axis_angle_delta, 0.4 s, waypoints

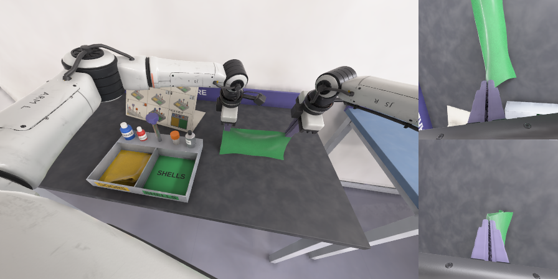R 663 -101 125, 31 7 -95, -92 -22 -32, 2. L 606 135 125, 31 7 -95, -92 -21 -32, 2. Base. Head 22 46. Camera 145 30 537, 64 26 -72, 37 -93 0

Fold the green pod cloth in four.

right position: 5.3 1.3 4.2; rotation: 0.27 -0.96 0.01 8.5; gripper: 0.0
left position: 5.1 1.2 4.2; rotation: 0.23 -0.97 0.00 8.7; gripper: 0.0
base: 0.0 0.0 0.0
head: -0.4 0.0
